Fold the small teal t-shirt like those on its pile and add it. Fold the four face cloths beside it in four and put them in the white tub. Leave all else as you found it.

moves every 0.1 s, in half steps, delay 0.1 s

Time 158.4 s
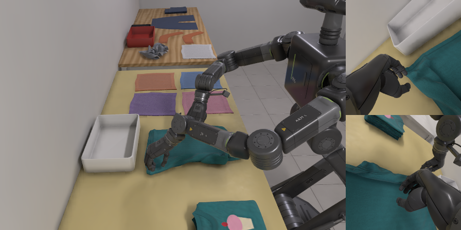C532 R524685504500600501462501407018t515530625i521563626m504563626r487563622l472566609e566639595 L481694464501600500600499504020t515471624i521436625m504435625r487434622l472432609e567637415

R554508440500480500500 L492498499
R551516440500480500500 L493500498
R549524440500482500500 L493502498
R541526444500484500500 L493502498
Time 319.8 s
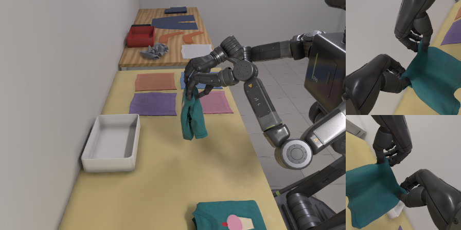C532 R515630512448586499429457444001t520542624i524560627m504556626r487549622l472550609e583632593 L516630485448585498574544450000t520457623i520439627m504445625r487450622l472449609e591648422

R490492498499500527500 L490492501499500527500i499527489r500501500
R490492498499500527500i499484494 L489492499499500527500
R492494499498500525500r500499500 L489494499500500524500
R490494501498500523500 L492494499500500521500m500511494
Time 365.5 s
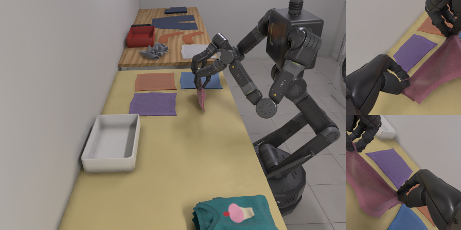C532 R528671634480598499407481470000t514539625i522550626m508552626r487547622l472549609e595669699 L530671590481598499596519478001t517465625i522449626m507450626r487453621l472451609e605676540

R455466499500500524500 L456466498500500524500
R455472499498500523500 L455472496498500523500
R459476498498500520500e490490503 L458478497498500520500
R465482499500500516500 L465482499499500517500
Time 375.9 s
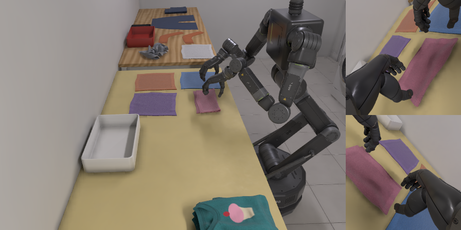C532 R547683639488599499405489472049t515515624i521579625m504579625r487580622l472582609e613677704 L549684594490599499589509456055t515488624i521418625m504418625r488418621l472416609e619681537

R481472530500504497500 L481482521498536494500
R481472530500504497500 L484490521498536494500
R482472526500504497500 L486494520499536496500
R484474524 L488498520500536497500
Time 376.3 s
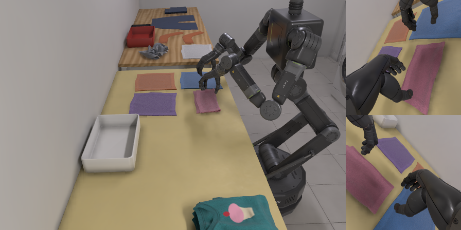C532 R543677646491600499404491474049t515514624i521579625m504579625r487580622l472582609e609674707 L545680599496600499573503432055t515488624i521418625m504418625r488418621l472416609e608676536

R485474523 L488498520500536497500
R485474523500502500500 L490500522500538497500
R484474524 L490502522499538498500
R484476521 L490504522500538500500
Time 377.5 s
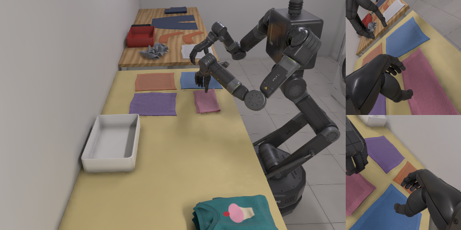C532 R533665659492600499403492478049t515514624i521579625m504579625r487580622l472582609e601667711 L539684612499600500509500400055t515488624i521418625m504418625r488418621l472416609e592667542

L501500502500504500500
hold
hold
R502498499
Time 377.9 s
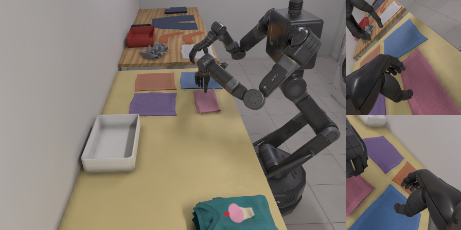C532 R533664659492600499403492478049t515514624i521579625m504579625r487580622l472582609e601667711 L539685613500600500505500400055t515488624i521418625m504418625r488418621l472416609e591666543

hold
R504498499 L503498497
L506498498
hold
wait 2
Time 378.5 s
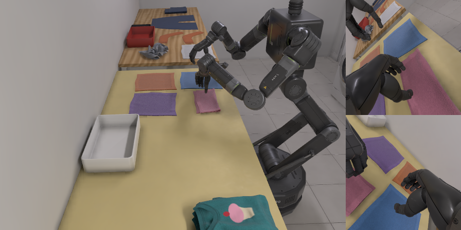C532 R533664659492600499403492478049t515514624i521579625m504579625r487580622l472582609e601667711 L539685613500600500505500400055t515488624i521418625m504418625r488418621l472416609e591666542

L504506499
L507518499
L511530501502500499500
L514538501
L517542501
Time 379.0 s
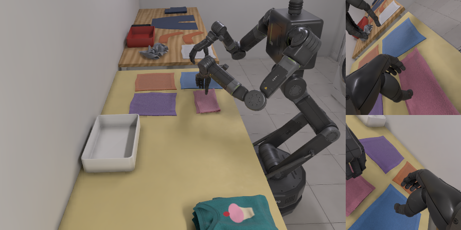C532 R533664659492600499403492478049t515514624i521579625m504579625r487580622l472582609e601667711 L540689613500600500505500400055t515488624i521418625m504418625r488418621l472416609e593668542

L516540500
L511532501
L508520501
L506510500
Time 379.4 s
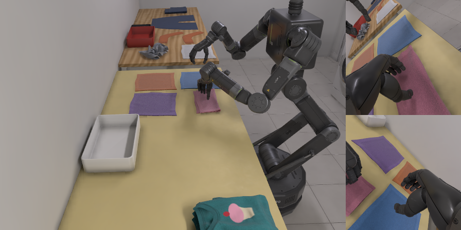C532 R533664659492600499403492478049t515514624i521579625m504579625r487580622l472582609e601667711 L543697613500600500505500400055t515488624i521418625m504418625r488418621l472416609e597671541

hold
hold
hold
L502502499
L502510499
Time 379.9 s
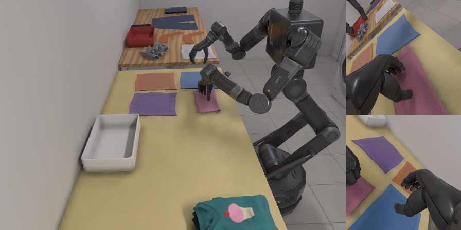C532 R533664659492600499403492478049t515514624i521579625m504579625r487580622l472582609e601667711 L543698613500600500505500400055t515488624i521418625m504418625r488418621l472416609e598671541

L502516499
L502516499
L502514499
L502512499
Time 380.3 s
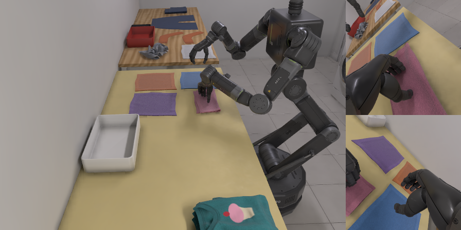C532 R533664659492600499403492478049t515514624i521579625m504579625r487580622l472582609e601667711 L543702613500600500505500400055t515488624i521418625m504418625r488418621l472416609e598672541

L502510499
L502508499
R502498499
Li500500501
Lm500499501
Lt500500501
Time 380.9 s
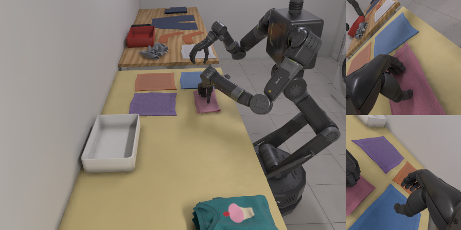C532 R533664659492600499403492478049t515514624i521579625m504579625r487580622l472582609e601667711 L543702613500600501505501400055t515488624i521419625m504419625r488418621l472416609e599672542

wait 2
Lt500495500i500505500m500505501r500505500l500505500
Lt500496499m500505500
L500506497m500505500r500505500l500505500
Lt500495500i500506500m500506500r500505500l500505500
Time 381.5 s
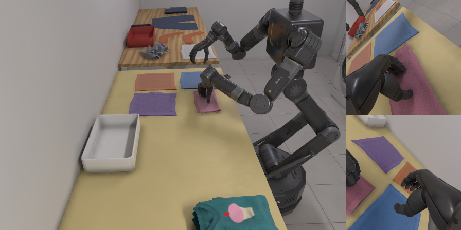C532 R534664659492600499403492478049t515514624i521579625m504579625r487580622l472582609e601667711 L543702613500600501505501400051t515487625i521421626m504421626r488421621l472419609e599672542

Li500506499r500505500l500505500
Lt500495500i500507499m500505500r500505500l500505500
L502508496t500495500i500506500m500505500r500505500l500505500
Lt500495500m500505500r500505500l500505500
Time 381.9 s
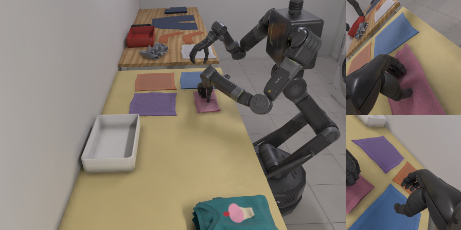C532 R533664659492600499403492478049t515514624i521579625m504579625r487580622l472582609e601667711 L543702613500600501505501400043t515484625i521427625m504427625r488427621l472425609e599672542

Lt500495500i500505500m500505500r500505500l500505500
Lt500494500i500506500m500505500r500505500l500505500
Li500506500m500505500r500505500l500505500
L500506497t501494500i500506500m500505500r500505500l500505500
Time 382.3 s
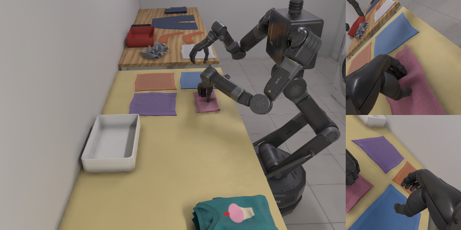C532 R533664659492600499403492478049t515514624i521579625m504579625r487580622l472582609e601667711 L543702613500600501505501400034t514481625i521432626m504432625r488432621l472431609e599672542

Lt501494500i500506500m500505501r500505500l500505500
L502508499t501493500i500507500m500504501r500505500l500505500
Lt500493500i500507500m500505500r500505500l501505500
Lt500493500i500507500m500506500r500505500l501505500
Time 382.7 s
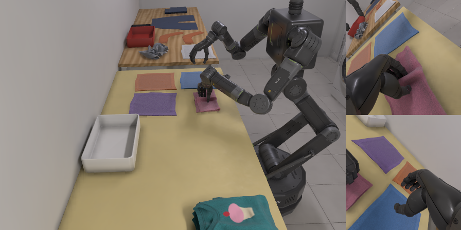C532 R533664659492600499403492478049t515514624i521579625m504579625r487580622l472582609e601667711 L543702613500600501505501400023t515477625i521438626m504438626r488439622l472437609e599672542

L502508496t500492499i500508499r500505500l500505500
Lt500496499i500509499m500506500r500505500l500505500
L502508496i500509498m500506499r500505500l500505500
Li500504498m500506499r500505500l500505500
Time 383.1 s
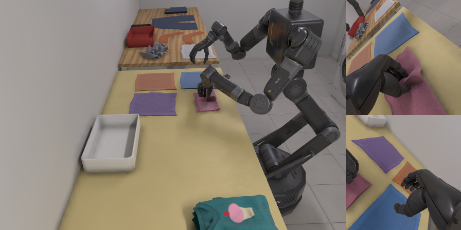C532 R534664659492600499403492478049t515514624i521579625m504579625r487580622l472582609e601667711 L543702614500600501505501400016t514474625i521443627m504442626r488444622l472443609e599672542

L502506496m500506499r500505500l500505500
Lm500506499r500505500l500505500
L500508494i500501500m500506500r500505500
Lt502488498i500504499m500502499r500503500l500501500
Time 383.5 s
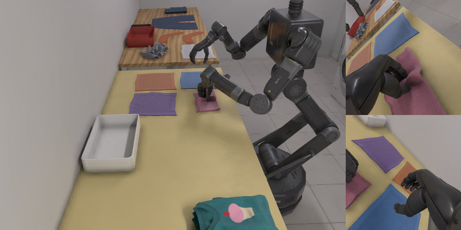C532 R533664659492600499403492478049t515514624i521579625m504579625r487580622l472582609e601667711 L543702614500600500505500400013t514475625i521446625m504447626r487449622l472449609e599672542

Lt503473492i499512495m501506496
Lt505460484i498519491m501510494
Lt506458481i498520490m501512494
L502506499l501501500
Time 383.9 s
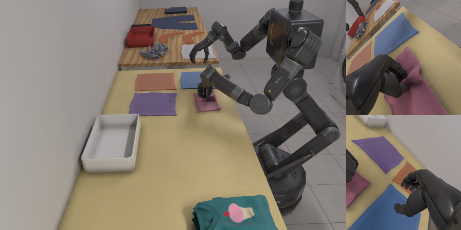C532 R533664659492600499403492478049t515514624i521579625m504579625r487580622l472582609e601667711 L543702613500600500505500400008t514471624i521449625m504448625r487452622l472451609e599672542

Li497518491
Lt506461482i497520491m503512494
Lt506460482
Lm502513494
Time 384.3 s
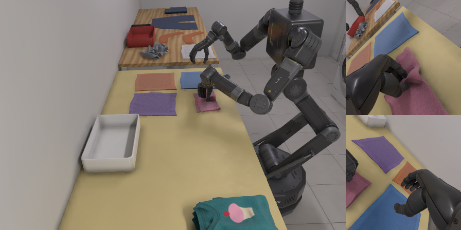C532 R533664659492600499403492478049t515514624i521579625m504579625r487580622l472582609e601667711 L543702613500600500505500400005t513469624i521449625m502449625r487452622l473451609e599672542

Li497520490
L502498499m496513494
L502492499i497521490
L502486499t507461481
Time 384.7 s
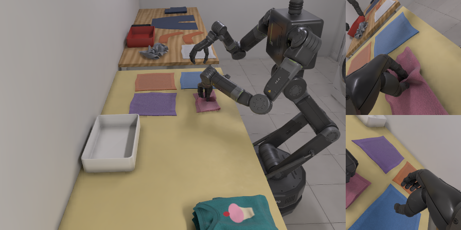C532 R533664659492600499403492478049t515514624i521579625m504579625r487580622l472582609e601667711 L543702613500600500505500400003t513468624i521450625m509449626r487452622l473452609e599672542

L502472499
L503460497500502500500t507460481m497513494
L502452499
L502452499i498521489
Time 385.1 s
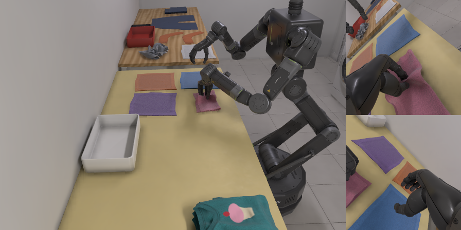C532 R533664659492600499403492478049t515514624i521579625m504579625r487580622l472582609e601667711 L543697613500600500505500400003t512468624i521450625m507450626r487452623l473452609e597671541

L502450499t508459481i498522489
L502452499
L502462499499500498500m504513493
L503474500
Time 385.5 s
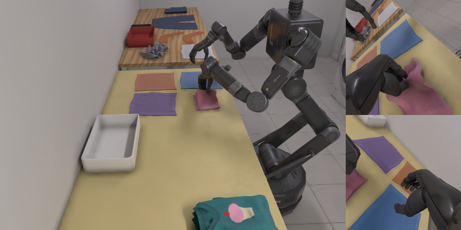C532 R533664659492600499403492478049t515514624i521579625m504579625r487580622l472582609e601667711 L543688613500600500504500400002t512468624i521450626m502451626r487452622l473452609e594668541

L502486499t508458480i497523489
L502494499
hold
hold
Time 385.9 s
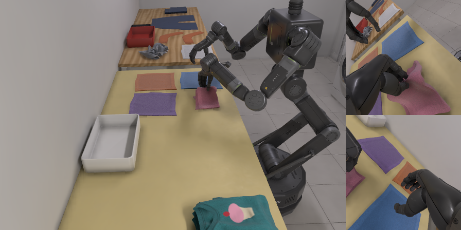C532 R533664659492600499403492478049t515514624i521579625m504579625r487580622l472582609e601667711 L543685613501600500504500400002t512468625i521451625m502450626r487452622l473452609e592667541

hold
L502480499
L502458499501498502500
L499436498
L497428497501496502500
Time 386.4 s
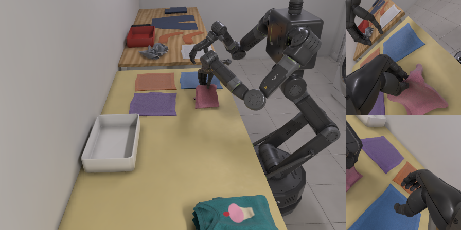C532 R533664659492600499403492478049t515514624i521579625m504579625r487580622l472582609e601667711 L543681613501600500505500400002t512468625i521451625m502450626r487452622l473452609e591666541

L493428495
L492436494500494500500
L492450494501488502500
L491464492501480502500
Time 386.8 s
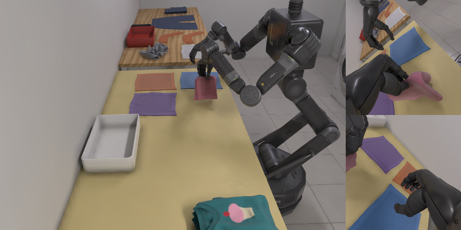C532 R533664659492600499403492478049t515514624i521579625m504579625r487580622l472582609e601667711 L542667612500600500508500400002t512468625i521451625m502450626r487452622l473452609e586661542

L487472490500472503500
L482476489500468503500
L480478488501466504500
L477480485501466504500e501502502
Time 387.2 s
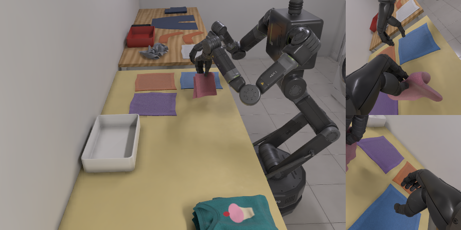C532 R533664659492600499403492478049t515514624i521579625m504579625r487580622l472582609e601667711 L538661611498600500527501404002t511468625i521451625m502450626r487452623l473452609e584659541

L474482485501466504500
L473486484500468503500
L473490484500470503500
L473492484500472503500
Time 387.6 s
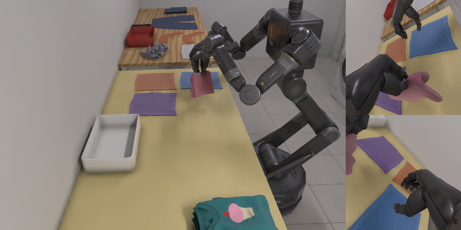C532 R533664659492600499403492478049t515514624i521579625m504579625r487580622l472582609e601667711 L533658608496600500549502413002t510468625i521451625m502450627r487451623l473452609e584659541

L478494487501478502500
L484496490501484502500
hold
hold
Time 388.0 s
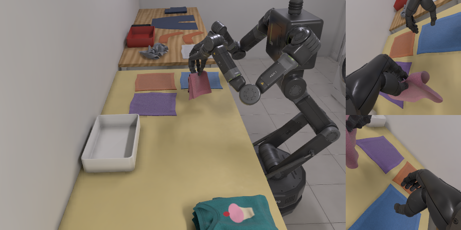C532 R533664659492600499403492478049t515514624i521579625m504579625r487580622l472582609e601667711 L528658605495600500560503420002t509468625i521451625m502450627r487451623l473452609e584659541

hold
hold
hold
L502498499
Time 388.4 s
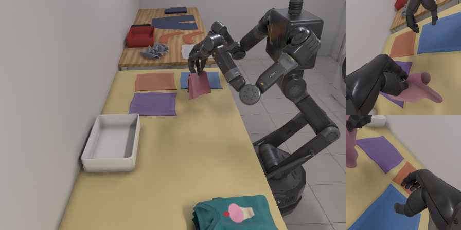C532 R533664659492600499403492478049t515514624i521579625m504579625r487580622l472582609e601667711 L528658605495600500561503421002t509468625i521451625m502450627r487451623l473452609e584659541

hold
hold
hold
hold
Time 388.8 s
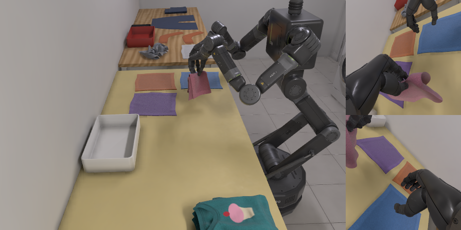C532 R533664659492600499403492478049t515514624i521579625m504579625r487580622l472582609e601667711 L528658605495600500561503421002t509468625i521451625m502450627r487451623l473452609e584659541

hold
hold
hold
hold
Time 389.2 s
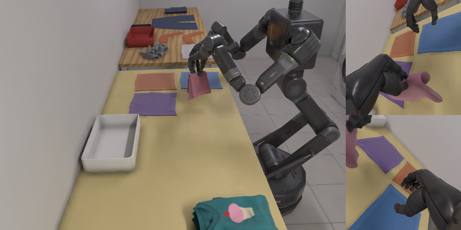C532 R533664659492600499403492478049t515514624i521579625m504579625r487580622l472582609e601667711 L528658605495600500561503421002t509468625i521451625m502450627r487451623l473452609e584659541

hold
hold
hold
L498494491501494504500
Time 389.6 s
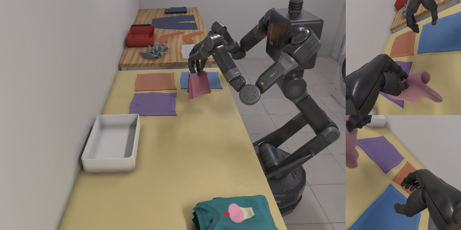C532 R533664659492600499403492478049t515514624i521579625m504579625r487580622l472582609e601667711 L528658605495600500561503421002t509468625i521451625m502450627r487451623l473452609e584659541

L493492485502486509500
L486488478502480511500
L482488473503478513500
L480486467505474515500
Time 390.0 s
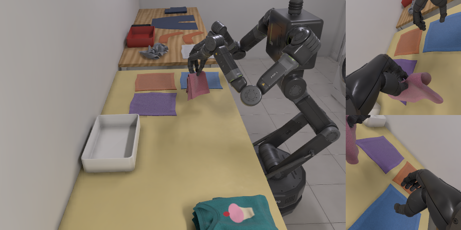C532 R533664659492600499403492478049t515514624i521579625m504579625r487580622l472582609e601667711 L526656602489599500568508427002t509468624i521451625m502450627r487451623l473452609e585660540

L480488464506472516500
L480488464506472516500
L479490463505474515500
L477488461504474517500
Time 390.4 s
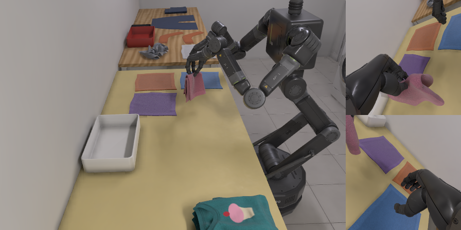C532 R533664659492600499403492478049t515514624i521579625m504579625r487580622l472582609e601667711 L521654596479598501579518441002t508468624i521452625m501450627r487451623l473452609e588662537

L477490461504472517500
R502498499 L479492463506472516500
L479494460506472516500
L479496457507476518500
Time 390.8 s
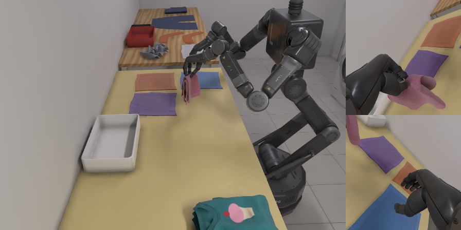C532 R533664659492600499403492478049t515514624i521579625m504579625r487580622l472582609e601667711 L515653588468595499586529458002t508467624i521452625m501449627r487451623l473452609e592664534

L478494456510478521500
L478496456511480522500
L478496453511478522500
L480498452511478522500
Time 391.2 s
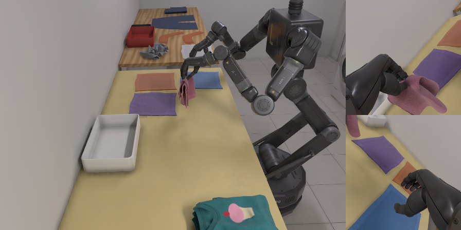C532 R533664659492600499403492478049t515514624i521579625m504579625r487580622l472582609e601667711 L510652579455589500586543473001t507467624i521452625m501449627r487450623l473452609e597668532

L480496452511478522500
L478498450511480522500
L477498449511480522500
L478500453511480519500
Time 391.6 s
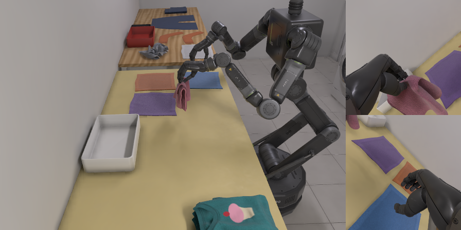C532 R533664659492600499403492478049t515514624i521579625m504579625r487580622l472582609e601667711 L505652569443582499581557489001t506467624i521452625m501449627r487450623l473452609e604672531

L482500460509482516500
L487498469506486513500
L492500475505490512500
L495498485
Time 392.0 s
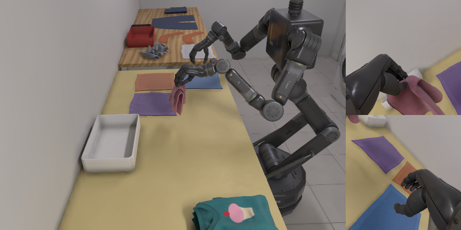C532 R533664659492600499403492478049t515514624i521579625m504579625r487580622l472582609e601667711 L501651561434575497575566501001t506466624i521452625m501448628r487450624l473452609e609675533

hold
hold
hold
hold
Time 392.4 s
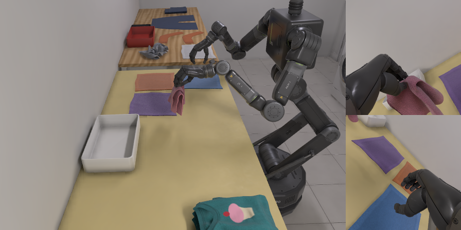C532 R533664659492600499403492478049t515514624i521579625m504579625r487580622l472582609e601667711 L501652560433574496574567503001t506466624i521452625m501448628r487450624l473452609e610676533

hold
L501498502
L501496502
hold
hold
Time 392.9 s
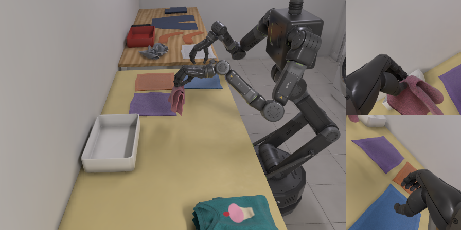C532 R533664659492600499403492478049t515514624i521579625m504579625r487580622l472582609e601667711 L501651560433574496574567503001t506466624i521452625m501448628r487450624l473452609e610676534

hold
hold
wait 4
B502502500
B508509500
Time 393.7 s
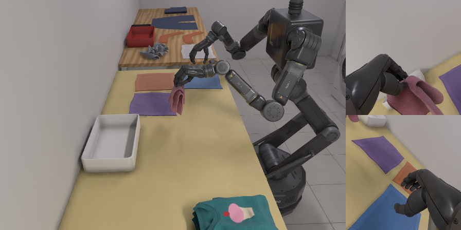C532 R533664659492600499403492478049t515514624i521579625m504579625r487580622l472582609e601667711 L501651560433574496574567503001t506466624i521452625m501448628r487450624l473452609e610676534

B518520500
B527532500
B534540500
B538544500
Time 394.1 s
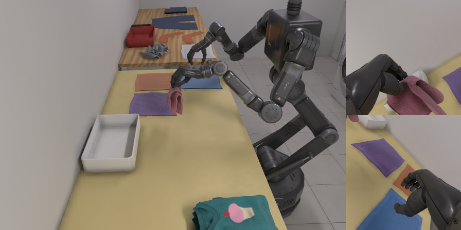C532 R528664652492600499403491478049t515514624i521579625m504579625r487580622l472582609e594667703 L495650554433574496574567503001t506466624i521452625m501448628r487450624l473452609e603676526

B537542500
B532537500
L505494509 B524527500
B514516500
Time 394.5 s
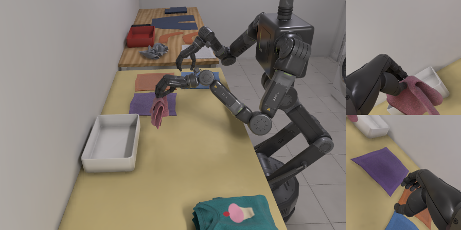C532 R511664632492600499403492478049t515514624i521579625m504579625r487580622l472582609e579667685 L478652533433574497574567503001t506466624i521452625m501448628r487450624l473452609e588676507

hold
hold
hold
hold
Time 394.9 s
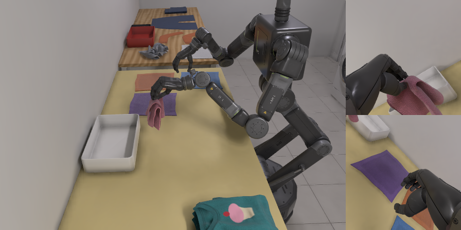C532 R508664628492600499403492478049t515514624i521579625m504579625r487580622l472582609e577667681 L476651530433574497574567503001t506466624i521452625m501448628r487450624l473452609e585676504

hold
hold
hold
hold
